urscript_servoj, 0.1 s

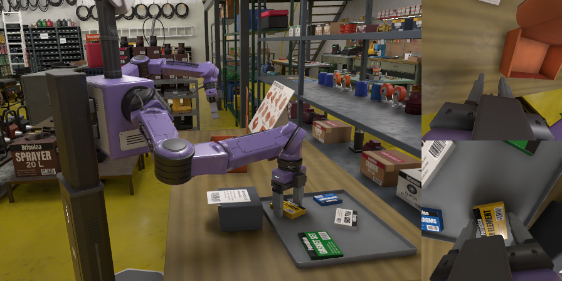R joints 127 115 53 106 -68 -112 121, 330 -571 16, 0 0 -100, -100 -2 0, 72. L joints 111 32 71 89 -34 -86 36, 530 71 152, -5 -29 -96, -61 -75 26, 33. Torso joints 680. Base. Camera -346 -1184 486, 54 80 -28, 82 -57 -3
servoj([2.2156, 2.0117, 0.9317, 1.8577, -1.1903, -1.9597, 2.1138]) # right
rq_move(60) # right
servoj([1.9425, 0.5617, 1.2357, 1.5456, -0.5857, -1.5014, 0.6314]) # left
rq_move(165) # left
set_torso([0.680])
set_base([0.000, 0.000, 0.0000])

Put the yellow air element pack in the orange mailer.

servoj([2.2170, 2.0116, 0.9255, 1.8554, -1.1956, -1.9529, 2.1097]) # right
rq_move(68) # right
servoj([1.9423, 0.5587, 1.2359, 1.5423, -0.5843, -1.5029, 0.6318]) # left
